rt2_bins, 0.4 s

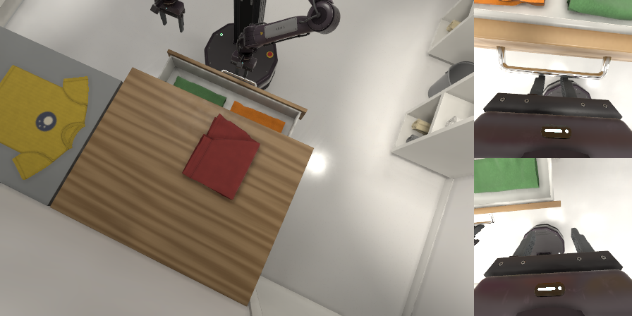R 388 -164 937, 18 0 -98, -1 -100 0, 73. L 396 168 754, 32 0 -95, 0 -100 0, 31. Base. Camera 1005 422 2011, -18 -8 -98, -42 91 0

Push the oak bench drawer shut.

0 128 128 128 128 128 128 86 168 128 128 128 120 128 184 128 128 128
